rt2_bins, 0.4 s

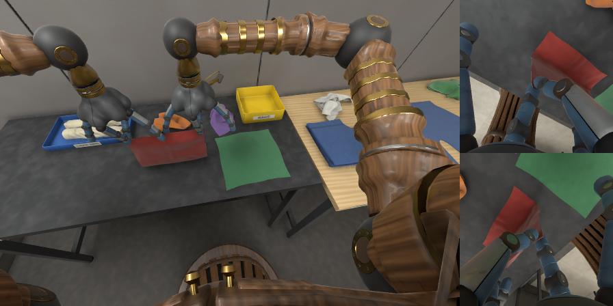R 552 19 196, 0 0 -100, -99 13 0, 0, tips 0 -9 181, 115 0 177, 2 8 183, -116 0 177. L 552 262 196, 0 0 -100, 99 -14 0, 0, tips 0 8 180, 115 0 177, -2 -7 182, -116 0 177. Base. Head -10 54. Camera 109 -11 650, 58 -10 -81, -17 -99 0

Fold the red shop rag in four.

0 105 128 108 128 128 128 255 128 128 128 128 128 128 128 128 128 128 128 128 104 128 108 128 128 128 255 128 128 128 128 128 128 128 128 128 128 128 128 128 128 128 128 128
